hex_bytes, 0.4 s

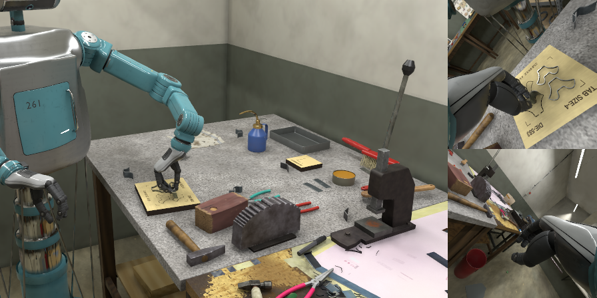R -401 574 1046, 40 88 -25, 83 -46 -31, 24, tips 15 27 125, 24 67 125, 7 66 125. L -155 664 1409, 21 97 7, 91 -22 34, 4, tips 15 -34 124, 23 -54 126, 6 -54 126. Base. Camera 717, 1 35 94, 100 -2 0

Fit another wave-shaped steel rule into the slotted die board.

800800800800800800C198008008008008008008008008007FE7DD84483D7E582BFFC800800800800800800800800800800800800
